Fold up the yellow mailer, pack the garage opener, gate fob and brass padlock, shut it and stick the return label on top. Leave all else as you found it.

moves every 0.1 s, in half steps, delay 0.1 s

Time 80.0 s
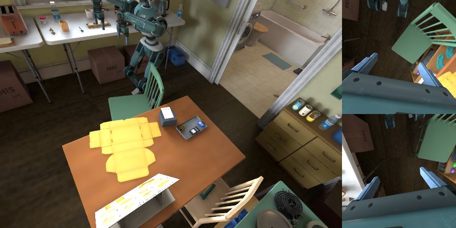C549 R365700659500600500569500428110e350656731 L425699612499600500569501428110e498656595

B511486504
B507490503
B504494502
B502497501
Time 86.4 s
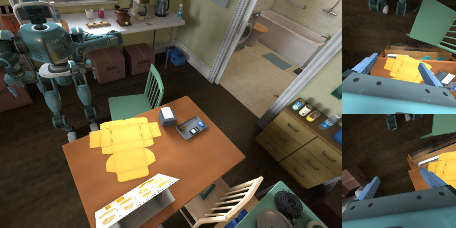C549 R327700431500600500590500543110e254656439 L391699474500600499590501543110e430656537

B539503517
B527502512
hold
hold
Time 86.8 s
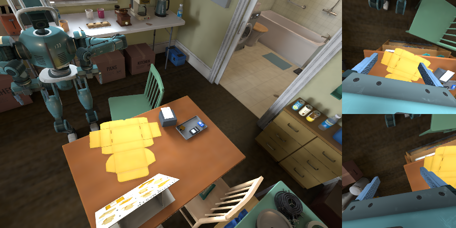C549 R342701418499600500588500548110e267656424 L403699464499600499588501548110e438656530

B499500500
B502500501
B504500502
B506500502
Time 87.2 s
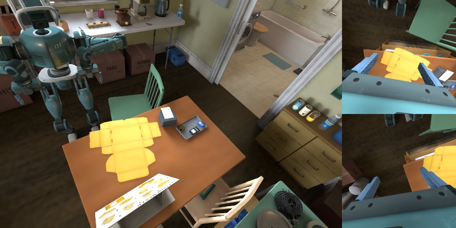C549 R342700419500600500588500548110e268656424 L403699464500600499588501548110e438656530

B507500503
B507501503
B508501504
B508501504
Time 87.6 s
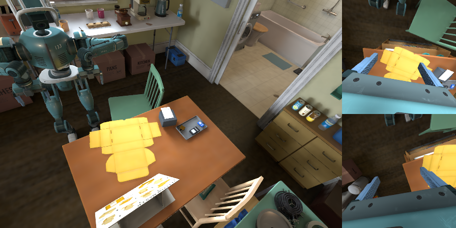C549 R344700416500600500587500548110e270656421 L405699463500600499587501549110e440656529

B509501504
B510501504
B510501504
B510500505
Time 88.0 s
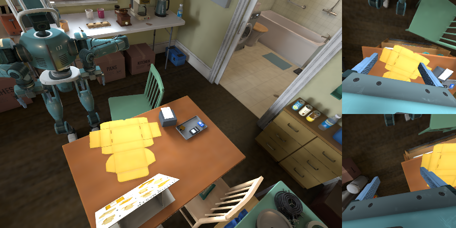C549 R348700414500600500587500549110e273656418 L408699461500600499587501550110e442656527

B511501505
B512501505
B511501505
B511501505
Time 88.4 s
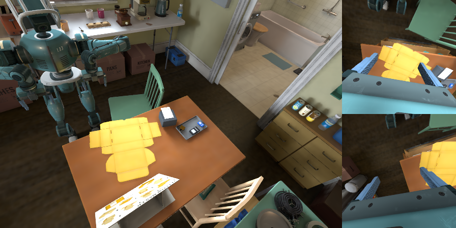C549 R352700410500600500586500551110e277656413 L411699458500600499586501551110e444656525

B511501505
B511501505
B510501505
B510501504
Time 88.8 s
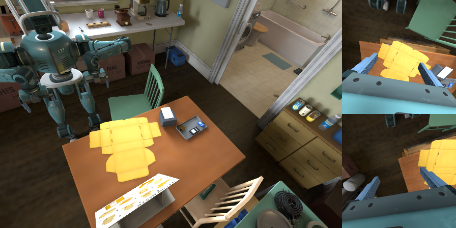C549 R356700407500600500585500552110e282656409 L415699456500600499585501552110e447656523

B509500504
B508500504
B508501504
B507501503
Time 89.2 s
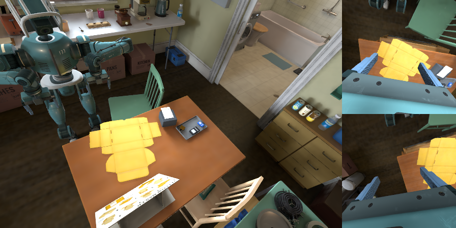C549 R360700404500600500585500553110e285656405 L418699454500600499585501553110e449656521

B506500503
B505500503
B505500502
B504501501
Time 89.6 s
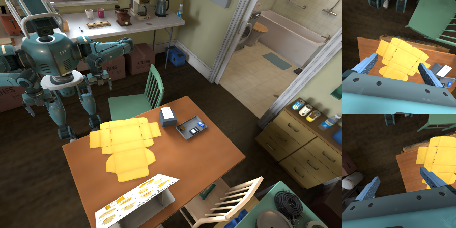C549 R362700403500600500584500554110e288656403 L420699453500600499584501554110e451656520

hold
hold
hold
B501500501
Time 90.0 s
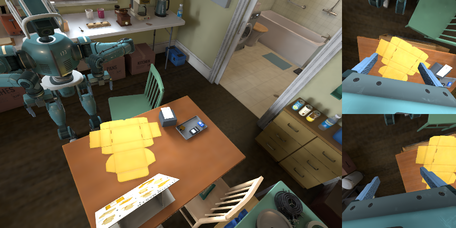C549 R363700402500600500584500554110e289656402 L421699452500600499584501554110e452656520

hold
B502500501
hold
B502500501
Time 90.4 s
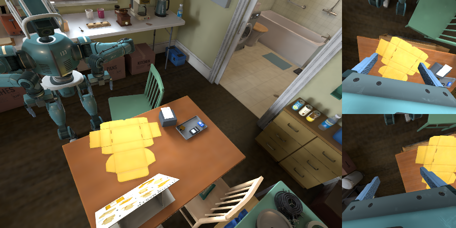C549 R364700402500600500584500554110e289656401 L422699452500600499584501554110e452656520

B503500501
B504500502
B504500502
B504500502
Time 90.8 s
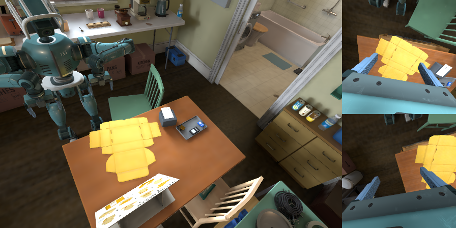C549 R365700401500600500584500554110e290656400 L422699451500600499584501554110e452656519

B504501502
B505501502
B505500502
B505500502
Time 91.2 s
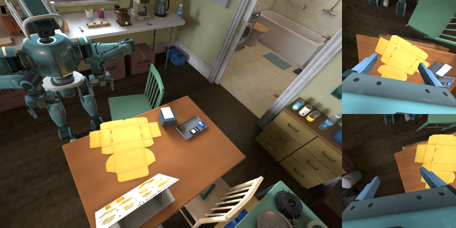C549 R367700400500600500584500555110e292656399 L424699451500600499584501555110e453656519

B505500502
B505501502
B505501503
B506501503
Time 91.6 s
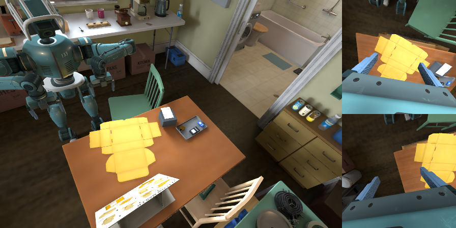C549 R369700398500600500583500555110e294656397 L425699449500600499583501556110e455656518

B506500503
B506500502
B505500502
B505500502
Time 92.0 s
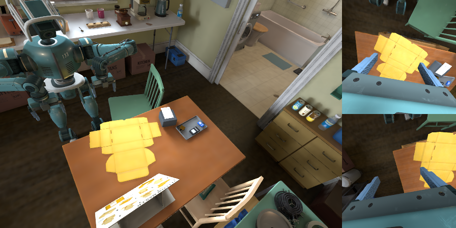C549 R371700397500600500583500556110e297656395 L427699448500600499583501556110e456656517

B499500500
hold
hold
hold
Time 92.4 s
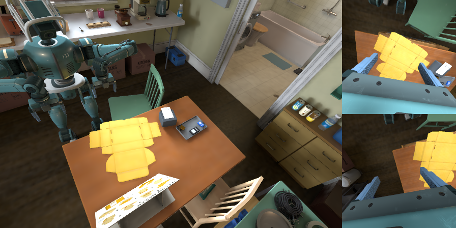C549 R371700396500600500583500556110e297656394 L428699448500600499583501556110e456656517

hold
hold
hold
hold
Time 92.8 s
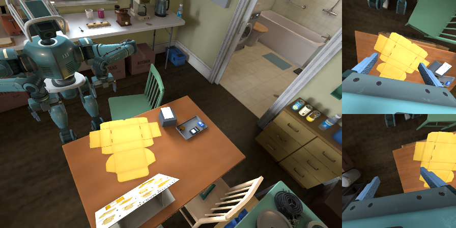C549 R371700396500600500583500556110e297656394 L428699448500600499583501556110e456656517

hold
hold
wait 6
B498500499
B496500498
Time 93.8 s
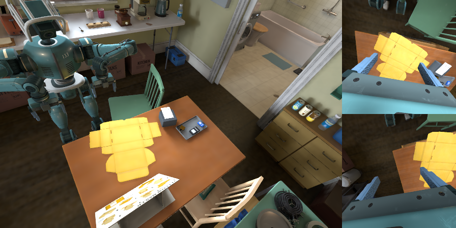C549 R371700396500600500583500556110e297656394 L428699448500600499583501556110e456656517

B494500498
B495499498
B501500500
R502502501502500499500
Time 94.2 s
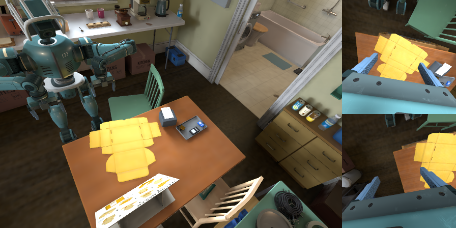C549 R369700398500600500583500556110e295656396 L426699449500600499583501556110e455656518

R512506505505502496500
R519510515509502493500
R524512526514504490500e508506498
R536518533520506488500e512508499
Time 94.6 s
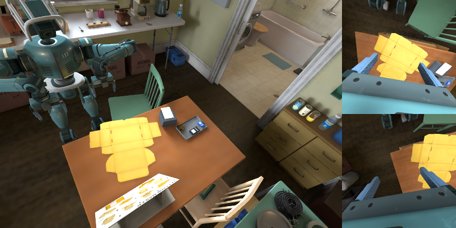C549 R373701400503600504583495555110e296657395 L427699449500600499583501556110e456656517

R549522542525508485500e514512498
R558522550530510481500e515520496
R564518557536514480500e517522495
R572516563542518478500e520524497
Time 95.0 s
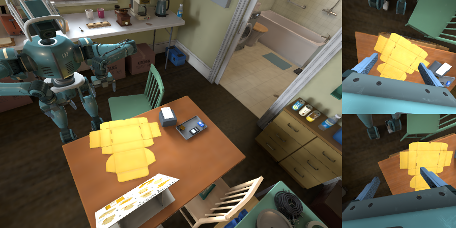C549 R383706409515596523585475546110e299660395 L427699449500600499583501556110e456656517

R579512565545522477500e520528497
R585504567552528477500e522532496
R591496564556534478500e526534497
R594490554561540479500e524538497
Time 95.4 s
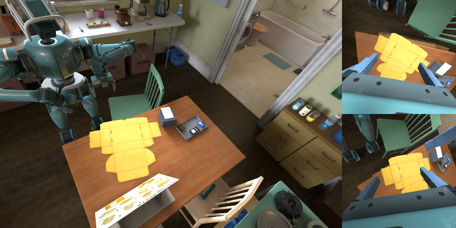C549 R400708423536579549585451518110e304665394 L427699449500600499583501556110e456656517

R597484543564546482500e527542499
R601482528568552485500e529546500
R601484511570556491500e528544503
R599494489571560494500e524550504
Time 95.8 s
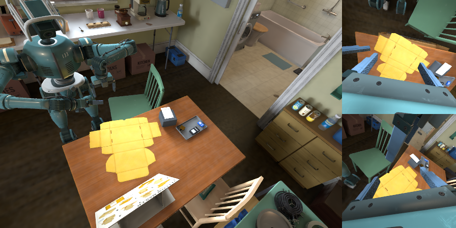C549 R421705431563547562576445464110e310673394 L427699449500600499583501556110e456656517

R595504469572566498500e526552505
R588520450574570504500e525550508
R578534438571570509500e528548511
R568546437566568513500e531544514
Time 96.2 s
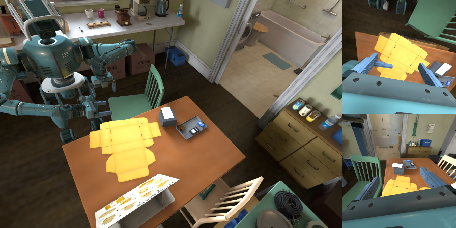C549 R440707424588520542546479414110e316683395 L427699449500600499583501556110e456655517

R558552440560568514500
R545562446557568517500
R531576448552566523500e535530521
R514588454549564526500e538526523
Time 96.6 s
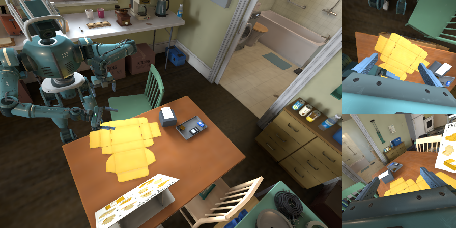C549 R451718412598521504499523403110e323691399 L427699449500600499583501556110e456656517

R498598465545562529500
R484600471539562528500
R469596471530558533500
R457586464520552536500e524518520
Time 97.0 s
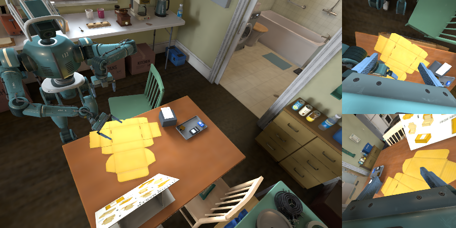C549 R450739405586544472452545425110e330696403 L427699449500600499583501556110e456656517

R447572459511546539500e519516517
R439566461508540542500e519512515
R437556468506534542500e514506513
R436548481507530540500e516504512
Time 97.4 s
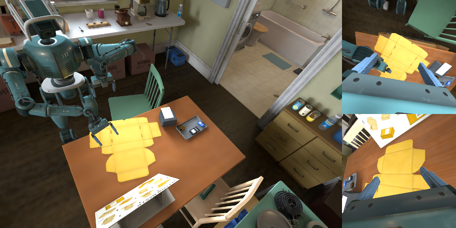C549 R438754397557568454420532449110e335699407 L427699449500600499583501556110e456656517

R439540490508524537500e513506511
R446534499507520533500
R451528501506516529500
R458522506507512525500
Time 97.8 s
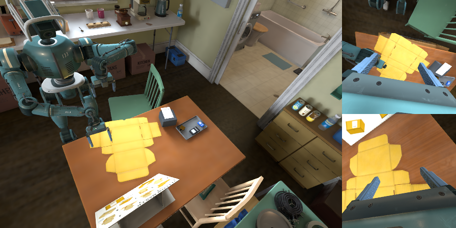C549 R426762395530581450407512465110e337700409 L427699449500600499583501556110e456656517

R466516505506508521500
R476510505504506515500
R484506502503504510500
hold
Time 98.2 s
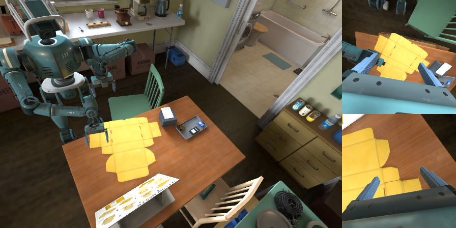C549 R420765396516586452405501470110e338701411 L427699449500600499583501556110e456656517

R498502501
hold
hold
R500500500500500500460 L514510498503512497460
R500500500500500500460 L532524495507526494460
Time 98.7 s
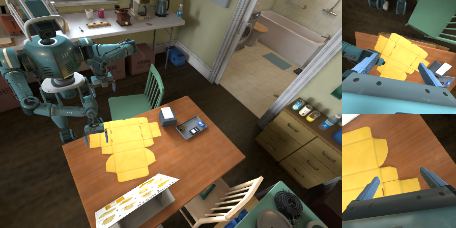C549 R419765396515587452404500471110e339701411 L427699449500600499583501556110e456656517

R500500500500500500460 L553540489511544489460
R502500499500500500460 L569552487515558485460
R499500498500500500460 L581560484516568483460
R500500500500500500460 L588564481517574481460e501520483
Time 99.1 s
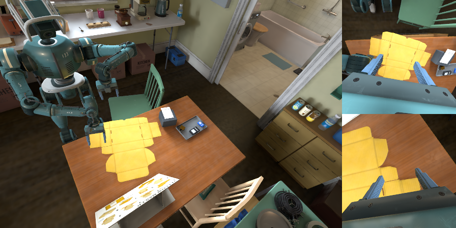C549 R419765396515587452404500471080e339701411 L437706447508600505595491530079e456660514

R500500500500500500460 L594566480517578481460e502520485
R500498500500500500460 L594566480517580481460e503522489
R500500500500500500460 L594568480519580478460e504526491
R500500500500500500460 L593566478519578478460e504528493
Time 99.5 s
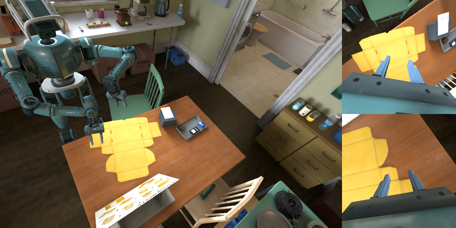C549 R419765396515587452404500471044e339701411 L456720443525596509594478474043e457665511

R500500500500500500464 L592566474517578481466e505528495
L592566474517580481500e505524503
L592566474517580479500e505526503
L590564473517578479500e505530505
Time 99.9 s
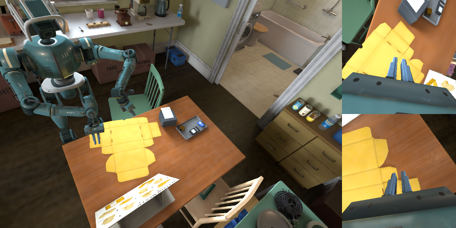C549 R419765396515587452404500471008e339701411 L475734438543590502561473425007e458670510

L590566473517578481500e505530503
L590566473517580481500
L589566471517580481500
L586566472517578481500
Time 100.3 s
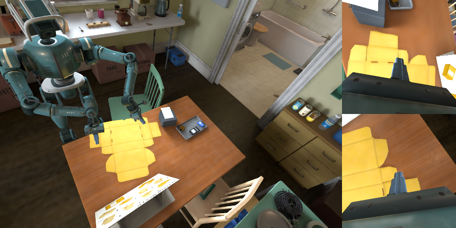C549 R419765396515587452404500471000e339701411 L494748432553584487507480402000e459677510

L579562471515574481500
L572556474512568482500
L555542480509552487500
L537528485506536490500
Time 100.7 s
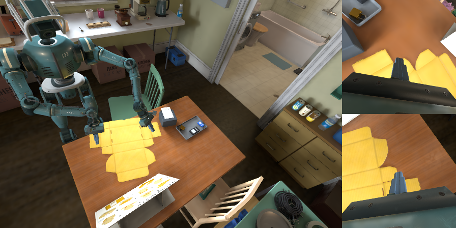C549 R419765396515587452404500471000e339701411 L513762427551579467450497413000e458688507

L520512490503520495500
L507504496
hold
hold
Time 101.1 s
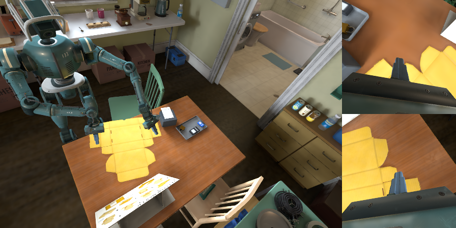C549 R419765396515587452404500471000e339701411 L516765425550579463440500420000e457690505

R499514498 L500516500
R497530497 L499532498
R495546497 L499546498e490526480
R495550497 L501550498e486528479
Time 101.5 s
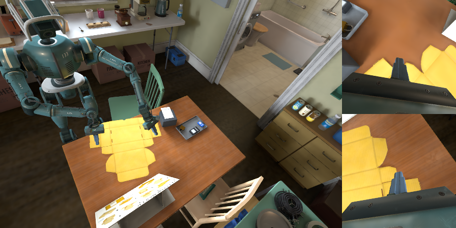C549 R419768396515587452404500471000e339702411 L516768425550579463440500420000e456692505

R496550499 L499550498e486532479
R496546499 L500546500
R498538499 L500536500
R498530501 L500530500
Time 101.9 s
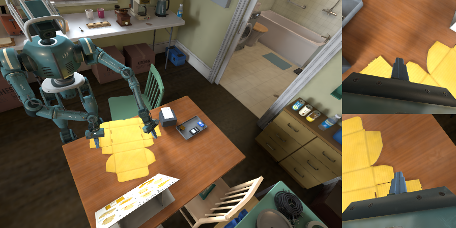C549 R418778395514587452404500471000e339708413 L516778425550579463440500420000e454699500

R500526500 L500526500
R500524500 L500524500
hold
L500516500
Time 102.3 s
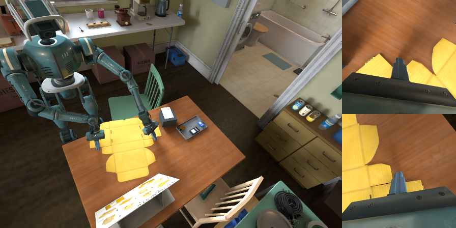C549 R418784396515587452404500471000e339711415 L516783425550578463440500420000e451703498

R501502498
hold
hold
hold
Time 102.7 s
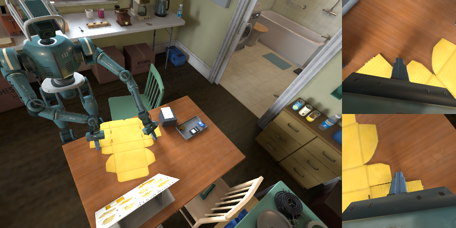C549 R417785396515586452404500470000e339711415 L516783425550578463440500420000e451703498

R504504499
R505504496
hold
hold
hold
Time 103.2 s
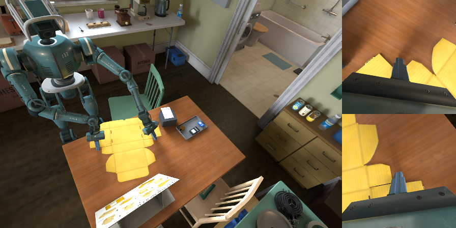C549 R418785395515586452404500471000e339711416 L516783425550578463440500420000e451703498

R499506511 L498510509
R493508521502500499500 L495506518
R493508521507498502500 L489504528505498505500
R494510516511494503500 L486506533512498507500
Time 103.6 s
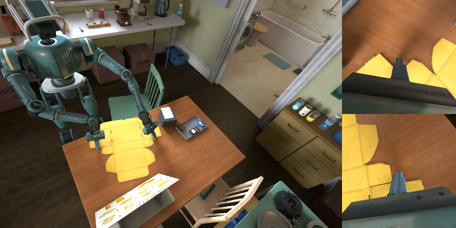C549 R417785396515586452404501471000e339711415 L516783426550578462440500420000e453702500

R496510507514492504500 L486506531515496508500
R497510503516490506500 L485506527515496510500
R498510499517490508500 L482504532516494514500
R497510497517488508500 L481504535517494516500
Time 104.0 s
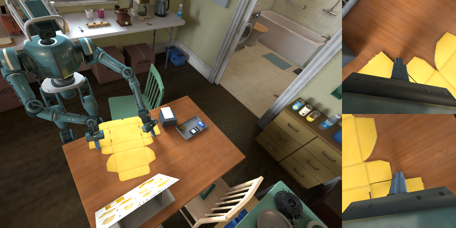C549 R417785397516590460406501465000e338711414 L513783432546584471442504419000e455699503

R498510494517486508500 L478504533516494518500e505488505
R497510490517486508500 L478504533516494520500e503488503
R499510488517486510500 L477504536516494520500
R500510484517486510500 L477504538514492521500
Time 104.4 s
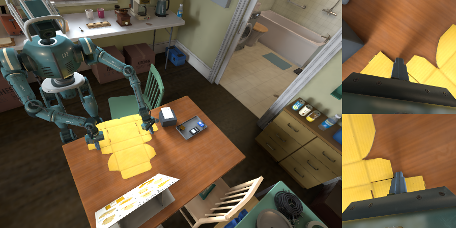C549 R417785397514595473410501456000e338711414 L509783439535592483445506417000e456697504

R497510482517486510500 L472504535513492523500
R494510479515486510500 L467504530513496523500
R485508477513488511500 L462504521512500521500
R473508472509490510500 L456504512509504518500
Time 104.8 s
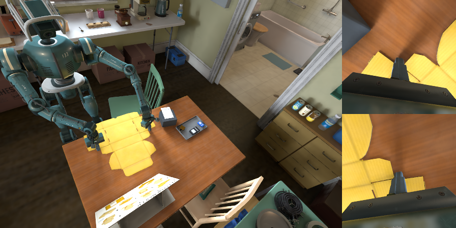C549 R417786395509599488415501447000e341710417 L502784446521598493447505415000e457696507

R458508470508494506500 L448504500508508514500
R445508468506496507500 L442504492506512513500
R437508468504498505500 L434504479505516511500e497490488
R433508469504500505500 L435504475504520507500e496490487
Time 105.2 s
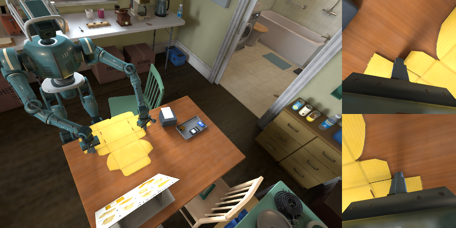C549 R410786390506600494418501443000e338710414 L492784446510599497442503419000e457695508

R431508468504500505500 L434502471504520505500
R431508470504500505500 L436502472504520505500
R436508472504500505500 L440502473502518506500
R437508474504502505500e451496472 L443502476502518506500
